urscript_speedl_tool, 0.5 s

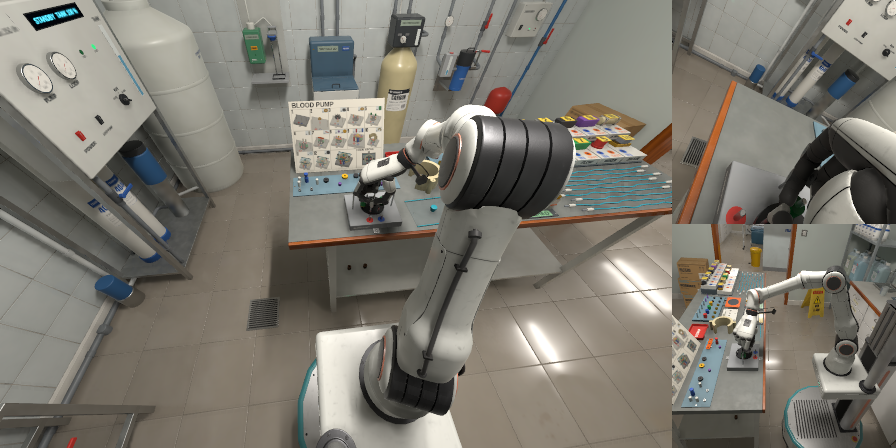R 131 583 581, 0 100 0, -97 0 23, 0, tips 25 52 154, 26 81 156, 9 64 89, -14 61 79, -31 59 72. Base. Camera 671, 0 77 64, 100 0 0

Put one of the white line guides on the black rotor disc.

speedl(in_tool([-0.001, -0.001, 0.021, -0.02, 0.01, 0.00]), a=5)
rq_move(255)
set_thumb([0.000, 0.000, 0.000])
set_index([0.000, 0.000, 0.000])
set_middle([0.000, 0.000, 0.000])
set_ring([0.000, 0.000, 0.000])
set_little([0.000, 0.000, 0.000])
set_base([0.000, 0.000, 0.000])
